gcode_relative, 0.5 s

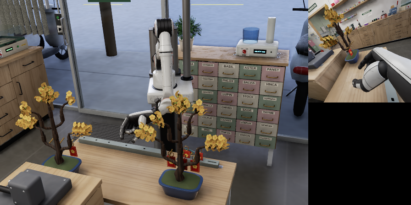R 611 -183 160, 75 -36 -56, -41 -91 3, 27, tips 22 32 177, 22 100 178, 9 62 105, -14 57 93, -31 56 84. Base. Camera 2030 72 1033, -90 -7 -43, -5 100 -6

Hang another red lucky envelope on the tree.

G91 G1 X-14.5 Y118.7 Z-9.1 A0.3 B-0.3 C0.9 S27.0
